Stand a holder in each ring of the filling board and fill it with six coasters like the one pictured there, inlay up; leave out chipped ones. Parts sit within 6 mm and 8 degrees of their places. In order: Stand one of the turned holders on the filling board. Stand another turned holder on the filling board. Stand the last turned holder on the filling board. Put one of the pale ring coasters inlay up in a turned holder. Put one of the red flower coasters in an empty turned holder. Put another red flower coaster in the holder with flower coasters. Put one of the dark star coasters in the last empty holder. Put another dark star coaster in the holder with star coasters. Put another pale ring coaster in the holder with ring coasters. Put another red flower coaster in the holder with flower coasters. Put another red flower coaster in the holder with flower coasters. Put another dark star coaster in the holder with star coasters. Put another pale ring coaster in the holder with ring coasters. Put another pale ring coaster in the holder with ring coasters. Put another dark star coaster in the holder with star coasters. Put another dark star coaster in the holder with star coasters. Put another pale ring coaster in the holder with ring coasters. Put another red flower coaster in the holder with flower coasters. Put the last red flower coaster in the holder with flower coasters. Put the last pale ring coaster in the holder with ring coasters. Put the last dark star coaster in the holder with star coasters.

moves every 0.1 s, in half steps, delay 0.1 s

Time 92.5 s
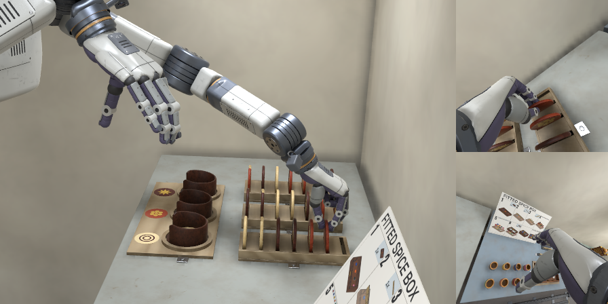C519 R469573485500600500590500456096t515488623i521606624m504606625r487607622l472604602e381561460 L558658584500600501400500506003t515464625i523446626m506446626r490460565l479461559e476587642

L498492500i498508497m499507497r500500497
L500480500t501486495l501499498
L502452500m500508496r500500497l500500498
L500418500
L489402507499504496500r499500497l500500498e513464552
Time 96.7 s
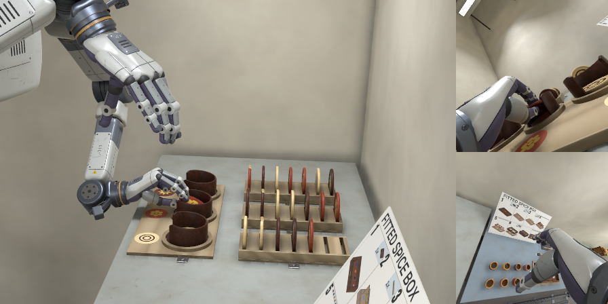C519 R469573485500600500590500456096t515488623i521606624m504606625r487607622l472604602e381561460 L476665629590543496457590502002t515463624i523446626m507446625r490457556l478458551e426611691

L500504500499500504500t500502500i500498500m500498500
L500506500499500506500t500504500i500496500m500496500
L498506500500500508500t500505499i500492499m500492499r500501502l500501501
L498506500502500508500t500505500r500500504l500501504
L496506501501500506500t500503500i500496500m499497500r500501504l500501503
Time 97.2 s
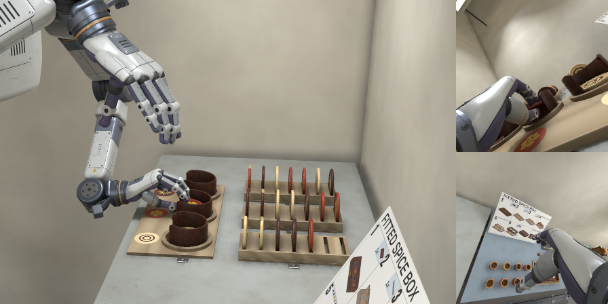C519 R469573485500600500590500456096t515488623i521606624m504606625r487607622l472604602e381561460 L475666629588548496452588502015t515469624i524439625m507438625r490458558l478459553e426610692

L492506502499500504500r500502506l501501505
L480502501r500502505l501501504
L471496501500500502500r500500503l501501504
L467480502r500500502
L474460502501500504500t500499500r500500502e505480519
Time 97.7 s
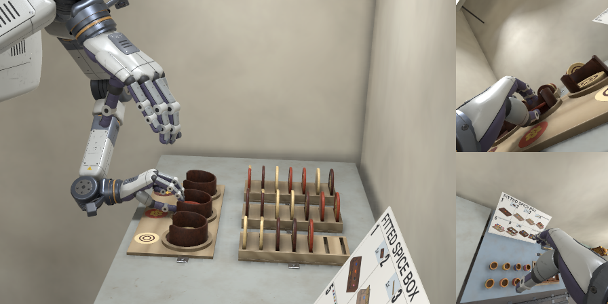C519 R469573485500600500590500456096t515488623i521606624m504606625r487607622l472604602e381561460 L470665629586550496450587502017t515470624i524438626m506438625r490459564l479461559e425609693

L487434499500500510500t500498500l500500501e518462533
L504416493500500516500e526450539
L538416478502500524500e537448532
L571428462501500531500e548452519
L599444449501500537500e556462501
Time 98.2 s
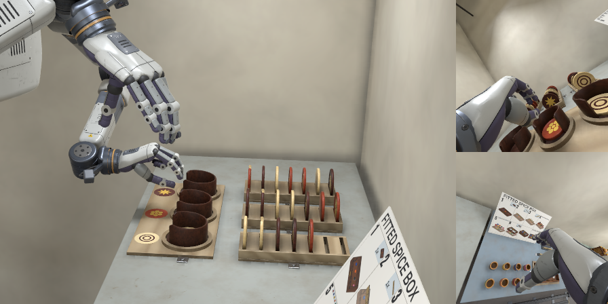C519 R469573485500600500590500456096t515488623i521606624m504606625r487607622l472604602e381561460 L473649626578562497438579503015t515468624i524438626m506438625r490459566l478461560e430600700

L613454439502502541500e561470487
L620468436502502541500e564482474
L620478436502502541500e562492460
L622488435502500541500e563500447
L623494433502500541500e566504434
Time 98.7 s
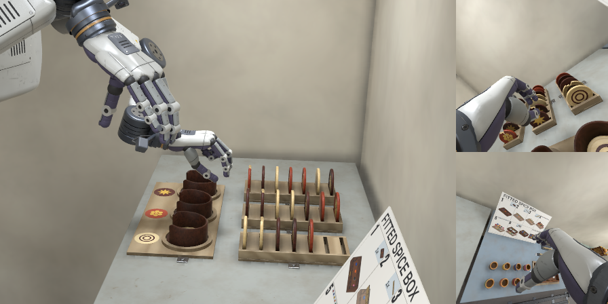C519 R469573485500600500590500456096t515488623i521606624m504606625r487607622l472604602e381561460 L501641611552585498415552505015t515468624i524438626m506438625r490459566l478461560e445594696

L626500434502500541500e568504424
L626506434501500539500e567502413
L626510434501500539500
L622516435501500539500
L611522442500500535500
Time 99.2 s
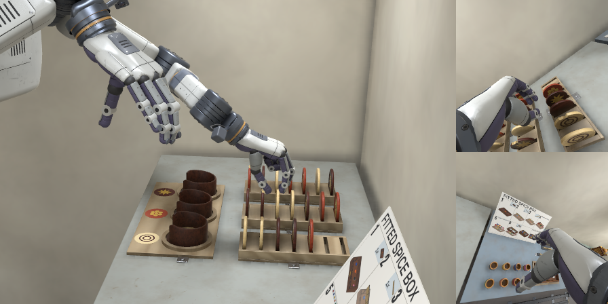C519 R469573485500600500590500456096t515488623i521606624m504606625r487607622l472604602e381561460 L535642592516599499401516506015t515468624i524438626m506438625r490459566l478461560e466594669

L595532450501500531500
L562542468503500520500
L530550487502500510500
L508554500
L502550501
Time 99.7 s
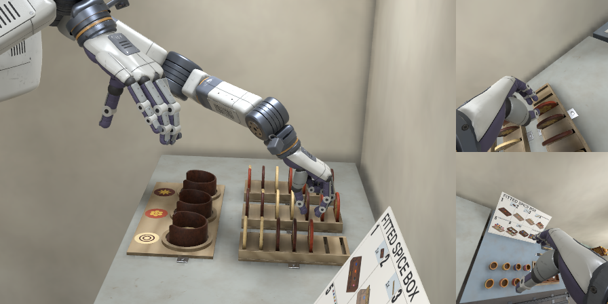C519 R469573485500600500590500456096t515488623i521606624m504606625r487607622l472604602e381561460 L549651584500600500400500507015t515468624i524438626m506438625r490459566l478461560e471593651

L500538502e496506493
L500526500
L500512502
hold
hold
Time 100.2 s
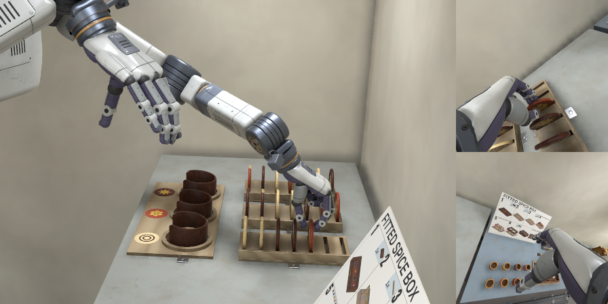C519 R469573485500600500590500456096t515488623i521606624m504606625r487607622l472604602e381561460 L549658585500600500400500506015t515468624i524438626m506438625r490459566l478461560e471595649

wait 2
Lt500496500i500506500m500505500
hold
Lt500496500i500507500m500505500
Lt500496500i500507500m500505500
Lt500496500i500506499m500505500
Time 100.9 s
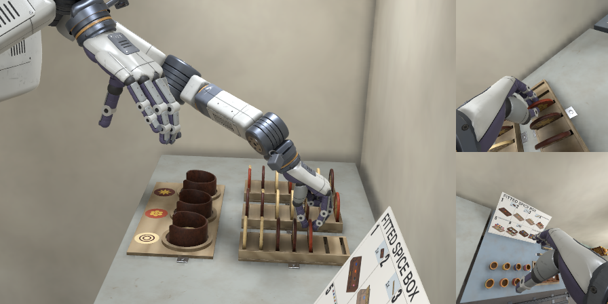C519 R469573485500600500590500456096t515488623i521606624m504606625r487607622l472604602e381561460 L549658585500600500400500506006t515465624i524443626m506443625r490459566l478461560e471595649

Lt500501500i499502499m500503500
Lt501494498i498505498m500502498l500500499
Lt501488496i498507498m500504497r500500497l501500497
Lt502483494i498509497m500505496
Lt501485495r500500497l501499497
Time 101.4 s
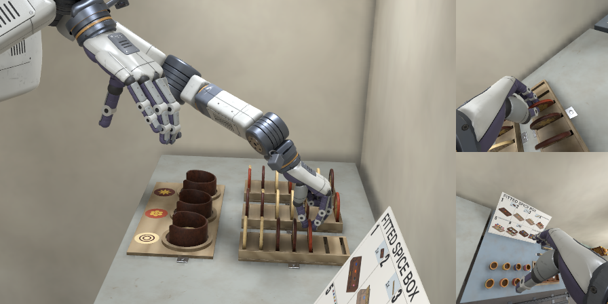C519 R469573485500600500590500456096t515488623i521606624m504606625r487607622l472604602e381561460 L549658585500600500400500506003t515464624i524446626m506446625r490459565l479461559e471595649

L500494498t501485495i498509497m499506498r500500497l501500497
L500480498m499506498l500500498
L500450500r500500497l500500498
L499416502
L491400504504508501500r500499497l500499498
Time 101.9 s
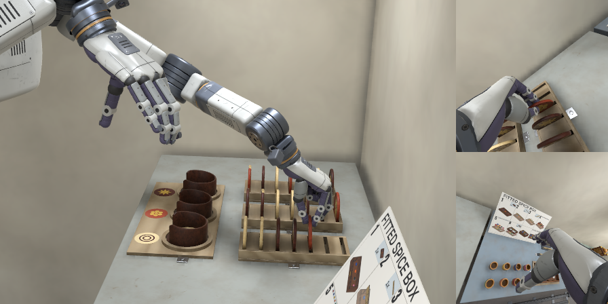C519 R469573485500600500590500456096t515488623i521606624m504606625r487607622l472604602e381561460 L549653585500600500400500506002t515464624i524447626m506446625r490459561l479461555e471594650

L478406512515520501500
L458434521527540500500e510464549
L436468532541562498500t502485495r500499498l500499498e503466563
L417494541551576498500e494472569
L410504545555584499500e490472566
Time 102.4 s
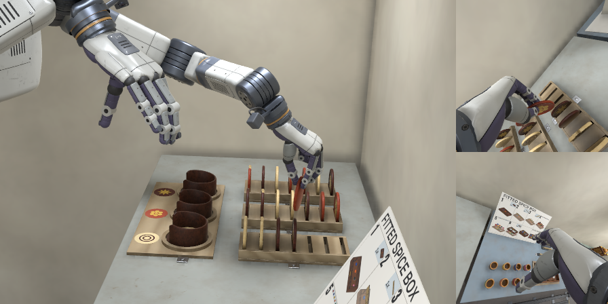C519 R469573485500600500590500456096t515488623i521606624m504606625r487607622l472604602e381561460 L541634589504598518405498532002t514464624i524447626m506446625r490458557l478459552e474586661

L408508545555584499500e489472563
L407508548555584499500e488470559
L405510548555584499500
L405510550555584499500
L406510552555584499500
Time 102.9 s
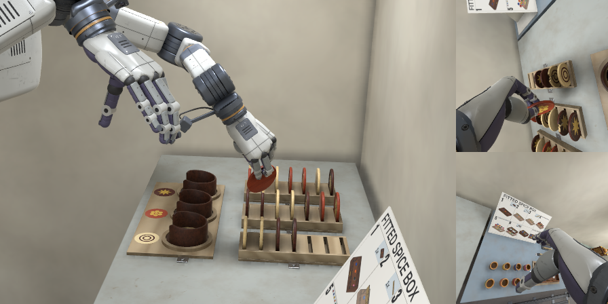C519 R469573485500600500590500456096t515488623i521606624m504606625r487607622l472604602e380561460 L518634602534580550450470581002t514463624i524447626m506446625r490458556l478459551e471578677

L406510554555584499500
L408514553557584498500
L412518552555580499500
L416526552553578499500
L420532553551576498500
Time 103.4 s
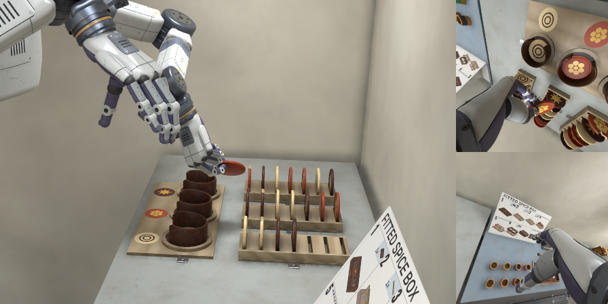C519 R469573485500600500590500456096t515488623i521606624m504606625r487607622l472604602e380561460 L496636616572554543509430571002t514463624i524447626m506446625r490458556l478459551e465573689

L424534552549574498500e480490528
L428534549549572498500
L440540541545564499500
L458548529535552500500
L476550518525538500500
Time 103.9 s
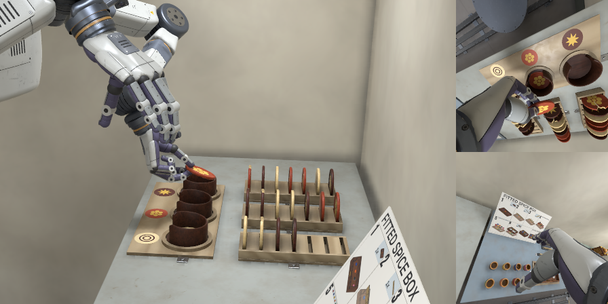C519 R469573485500600500590500456096t515488623i521606624m504606625r487607622l472604602e381561460 L477644627591540509538409518002t514463624i524447626m506446625r490458556l478459551e460571696

L490542509515524501500
L499526502508512500500
hold
L500502498t503485495r499499499l500499500
hold
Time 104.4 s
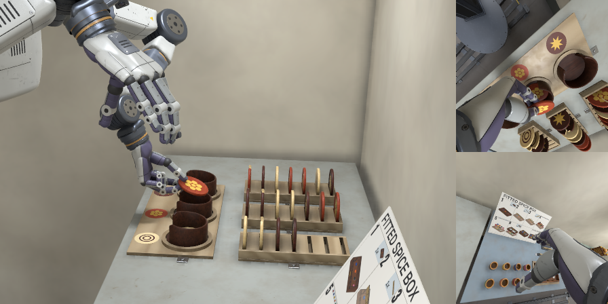C519 R469573485500600500590500456096t515488623i521606624m504606625r487607622l472604602e381561460 L474653629592539495539408498002t515463624i524447626m506446625r490458556l478459551e459574696

L500500500
hold
L500502500496496501500
L500506500492494502500
L500518500492496502500
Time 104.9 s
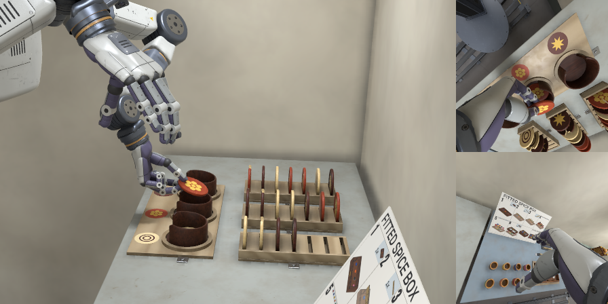C519 R469573485500600500590500456096t515488623i521606624m504606625r487607622l472604602e381561460 L474654629592540496540408500002t515463624i524447626m506446625r490457556l478458551e459574696

L502528500494498501500
L500534498
L500536498498500500500
L502532500
L504526501
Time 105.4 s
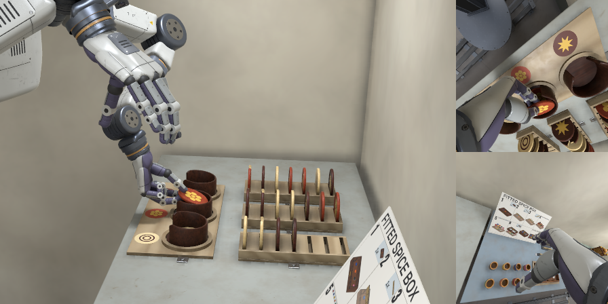C519 R469573485500600500590500456096t515488623i521606624m504606625r487607622l472604602e381561460 L474661629591540496540409504002t515463624i524447626m506446625r490457556l478458551e459577695

L502518500
L502510500
hold
hold
L500500500
hold
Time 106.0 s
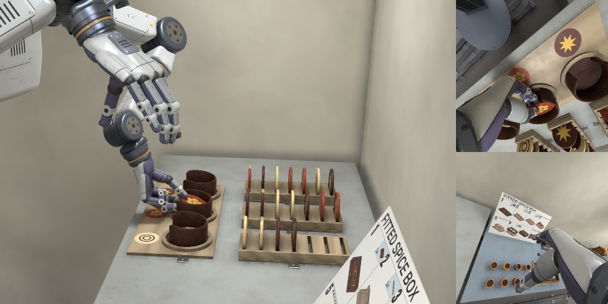C519 R469573485500600500590500456096t515488623i521606624m504606625r487607622l472604602e381561460 L475664629591540496541409504002t515463624i524447626m506446625r490457556l478458551e459579694

hold
L500500500500500502500t502492497i499504498m500504498
L500500500499500506500t499500500i500501500m500501500
L502500500500500510500t500502500i500498500m500498500
L502502500501500512500t500504500i500496500m500495500
L502502500501500514500t500506499i499489499m500492499r500501502l500501501
L500502500500500516500t500505500m500494500r501503503l501502505
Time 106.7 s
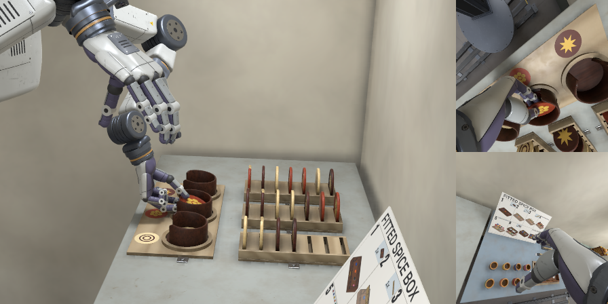C519 R469573485500600500590500456096t515488623i521606624m504606625r487607622l472604602e381561460 L475665629589546496546411504007t515466624i524445626m506443626r490457556l478458551e459577694

L496502501499500515500t500501500i499495499m500497500r500502506l500501503
L490500500501498512500t500498500r500501504l501502505
L480498501i500502500l500500503
L471492501r500500502l500500503
L469474501496496501500r500500502l500500502e498488507
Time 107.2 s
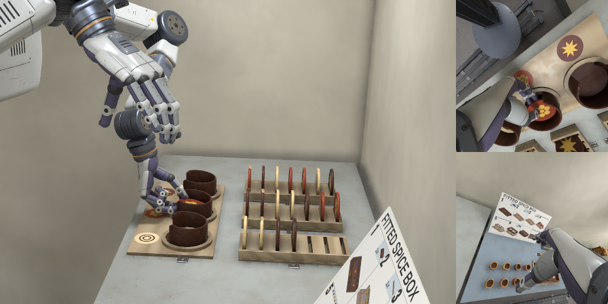C519 R469573485500600500590500456096t515488623i521606624m504606625r487607622l472604602e381561460 L473665629583555497555417504016t515469624i523437625m506438625r490460561l478460556e460575695

L475450500492486502500r500500502
L492428494482466502500r500500502
L511420485474448502500r500500502l501500501
L542430469464432503500r500500502
L563448456457420502500
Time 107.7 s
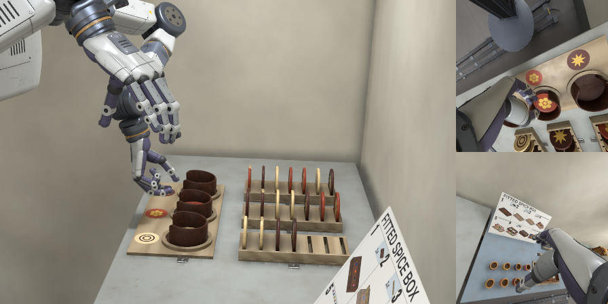C519 R469573485500600500590500456096t515488623i521606624m504606625r487607622l472604602e380561460 L469652628582557508554420526015t515468624i524438626m506438625r490460564l478460559e458570699

L580460447455414503500l500501501
L585466444453412503500
L591472445451410504500
L593480444451410504500e524514465
L595488444453412503500e527520458
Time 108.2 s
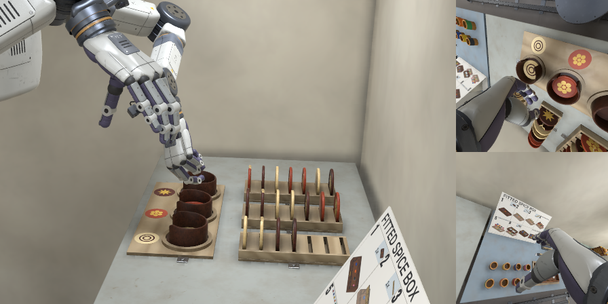C519 R469573485500600500590500456096t515488623i521606624m504606625r487607622l472604602e380561460 L488642616560570539512444582015t515468624i524438626m506438625r490460566l478461560e462570694

L597494443453412501500e524528455
L598498445453410501500e521534452
L596500448453412503500
L595504450453414503500
L591508453455416503500
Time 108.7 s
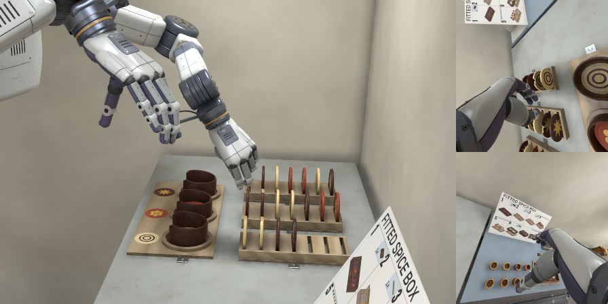C519 R469573485500600500590500456096t515488623i521606624m504606625r487607622l472604602e381561460 L512640602524589539444479580015t515468624i524438626m506438625r490460566l478461560e469577682

L588512454457418502500
L586516454459420502500
L578520458463426501500
L568526465467436500500e505530435
L544538479479456499500e501524452
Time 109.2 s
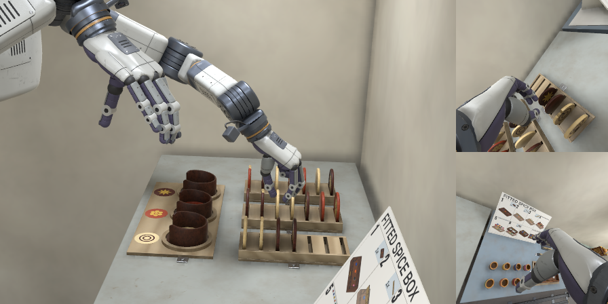C519 R469573485500600500590500456096t515488623i521606624m504606625r487607622l472604602e381561460 L533644589501599511404498527015t515468624i524438626m506438625r490460566l478461560e471588665

L522548490489478498500e497520470
L505552497496492499500
L502546500
L500534500
L500522502
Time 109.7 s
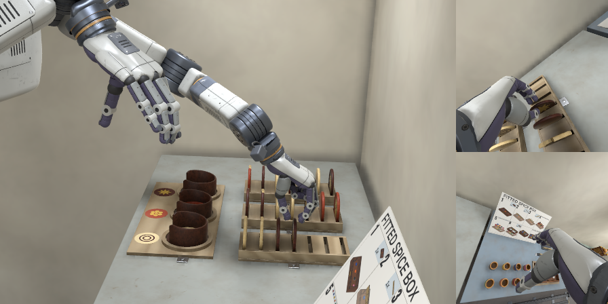C519 R469573485500600500590500456096t515488623i521606624m504606625r487607622l472604602e381561460 L540655585500600500400500506015t515468624i524438626m506438625r490460566l478461560e471593656

L500510500
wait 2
L500500500
hold
Lt500496500i500505500m500505500
hold
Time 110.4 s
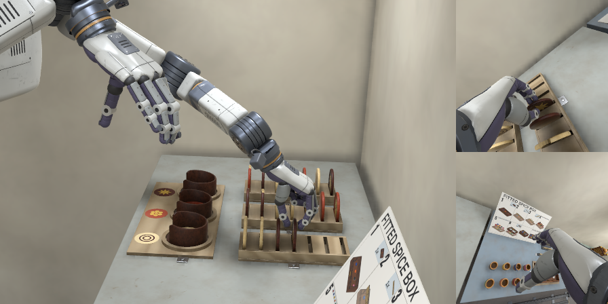C519 R469573485500600500590500456096t515488623i521606624m504606625r487607622l472604602e381561460 L540658585500600500400500506015t515468624i524438626m506438625r490460566l478461560e470594656

Li500506500m500505500
Lt500497501i500506500m500505500
Lt500497501i500506500m500505500
Lt500501500i500501499m500506500
Lt501495498i499503499m500502499l501500499
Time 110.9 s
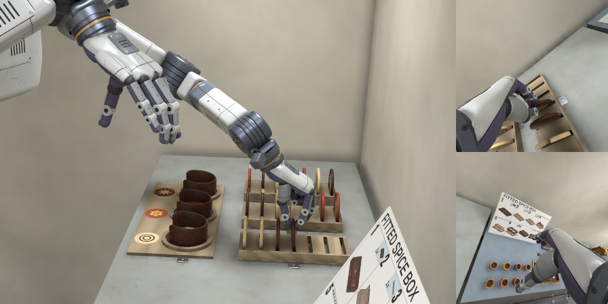C519 R469573485500600500590500456096t515488623i521606624m504606625r487607622l472604602e381561460 L540658585500600500400500506004t515465625i524446626m507445626r490460566l478461560e470594656

Lt501488496i499505498m499503498r500500498l501499498
Lt502483494i498508497m499505496r500500497l501500497
Lr500500497l501500497
L500494500t502484495i498509497m500507497r500500497
L500480500r500500497l501500497
